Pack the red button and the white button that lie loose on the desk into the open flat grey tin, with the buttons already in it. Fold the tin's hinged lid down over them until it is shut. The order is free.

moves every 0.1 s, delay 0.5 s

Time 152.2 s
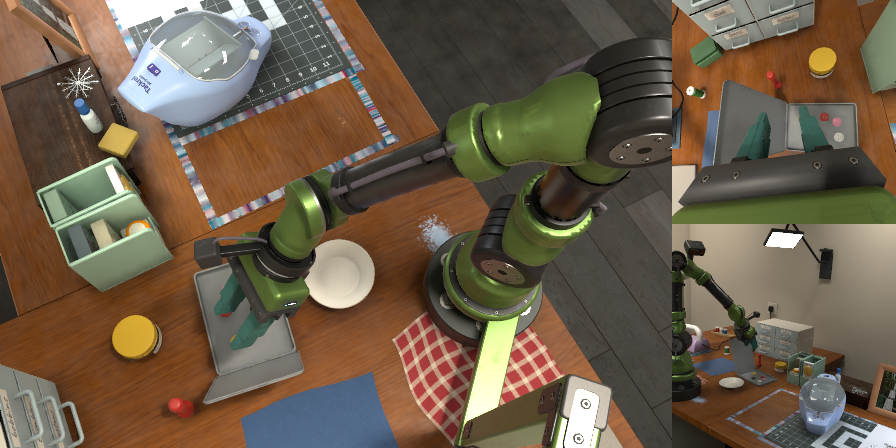C568 R468688290453580462453513587041e557594309

R504518498
R502510501
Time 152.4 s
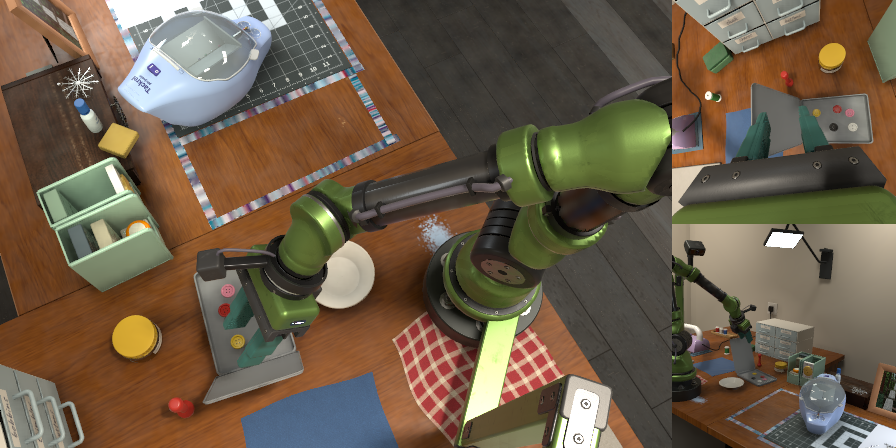C568 R472682284455582464460518590041e566596304

R501503501
hold
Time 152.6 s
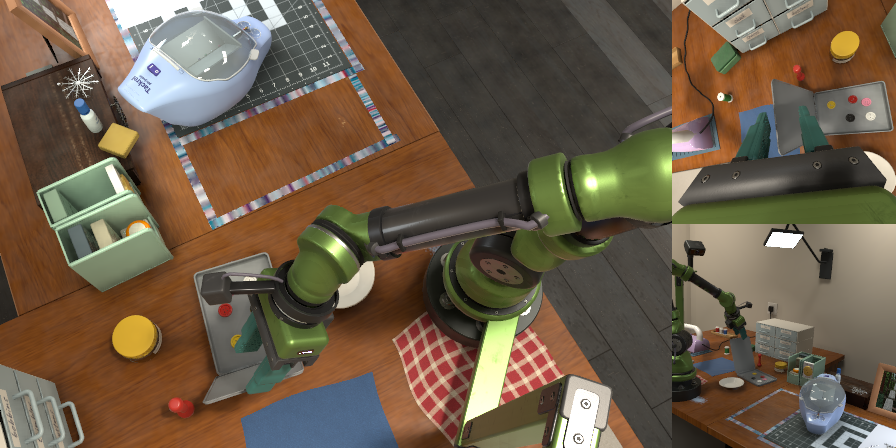C568 R476681277457583465466521592041e569597300

hold
R497497508498504499500
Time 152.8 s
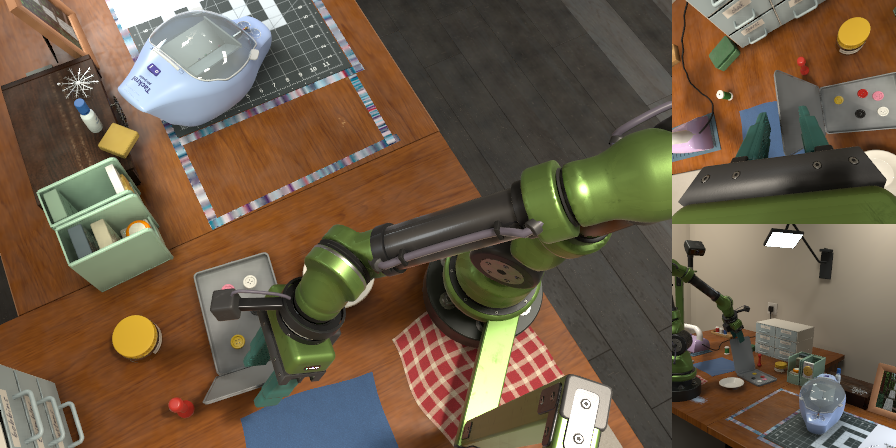C568 R477687275458583464467523592041e566596302

R493493517496508498500
R489491526493510497500
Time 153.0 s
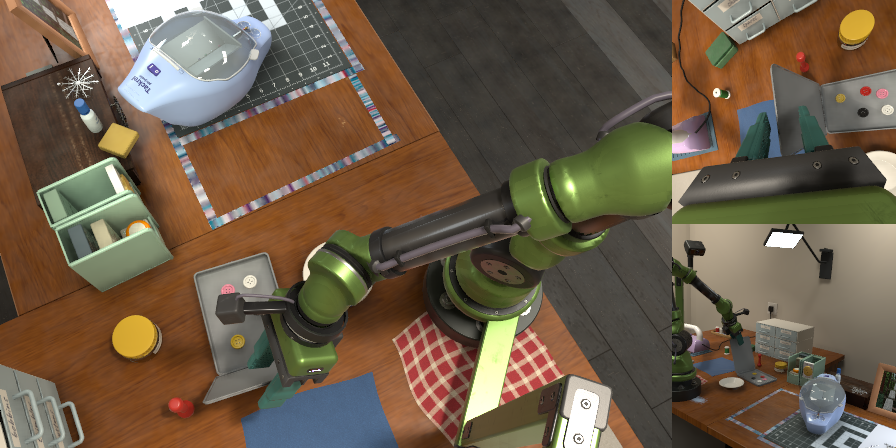C568 R478688275458583464467523592041e566596303

R486491533492512497500
R485494539491514496500
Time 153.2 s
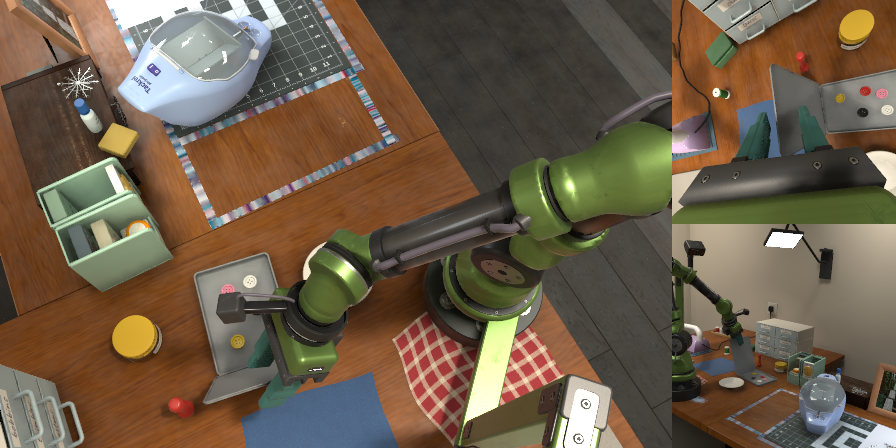C568 R478688275458583464467523592041e566596303

R484500542491515496500
R484508542491514496500
